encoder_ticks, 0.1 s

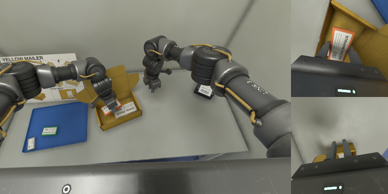R joints 71 -3 -93 43 -75 -12 23, 585 -54 155, 0 0 -100, -93 -37 0, 20. L joints 67 22 -97 82 -71 -19 93, 497 177 121, -1 0 -100, 82 57 -1, 56. Torso joints 947. Base. Camera 120 -3 828, 52 -2 -85, -3 -100 0
2851,2014,994,2537,1198,1909,2310,20,2805,2299,942,2984,1240,1833,3110,56,947,0,0,2048

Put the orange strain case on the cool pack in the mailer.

2852,2014,995,2538,1197,1909,2310,20,2808,2203,915,2849,1274,1863,2971,54,947,0,0,2048
